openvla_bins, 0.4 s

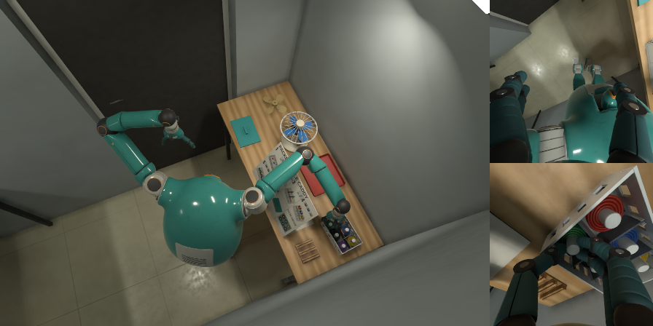R 460 330 1646, -1 53 85, 97 21 -12, 13, tips 0 -15 145, 12 16 146, -12 14 146. L -326 -94 1492, -1 41 91, 98 16 -6, 126, tips 0 75 145, 12 -74 147, -12 -74 147. Base. Camera 1681, 1 -40 -92

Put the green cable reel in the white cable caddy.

128 127 126 128 128 128 40 128 126 128 128 128 128 128 129 128 128 128 128 128 128 128 255 128 128 128 128 128 128 128 128 128 128 128 128
